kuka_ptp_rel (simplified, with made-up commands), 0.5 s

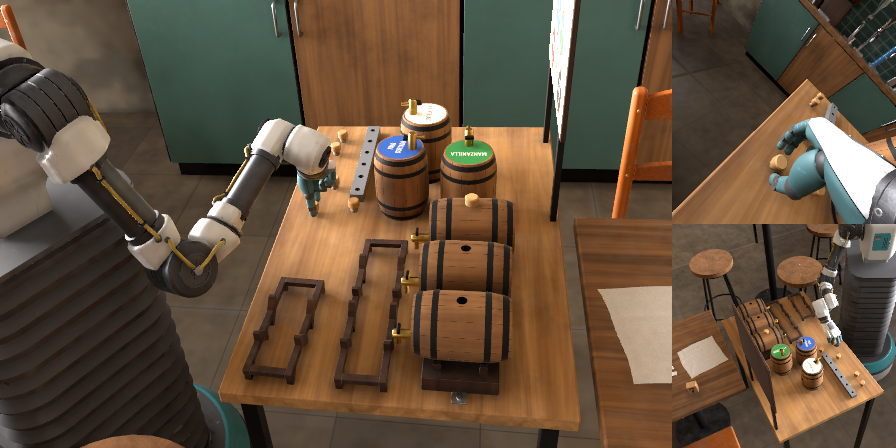R joints 12 19 107 41 -83 -31, 474 -251 29, 0 0 -100, 76 65 0, 36, tips 15 21 125, 24 72 125, 6 73 126, -10 40 66, -22 39 59. Torso joints 318. Base. Camera -405 -1150 918, 58 55 -60, 63 -77 -10

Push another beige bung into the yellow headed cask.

PTP_REL {A1 -0.03, A2 -0.09, A3 -0.01, A4 -0.08, A5 0.02, A6 -0.04}
GRIP(24.4)
SET_thumb({thumb_x 0.0, thumb_y 6.9, thumb_z -1.0})
SET_index({index_x 0.0, index_y -3.3, index_z 0.0})
SET_middle({middle_x 0.0, middle_y -7.1, middle_z -0.9})
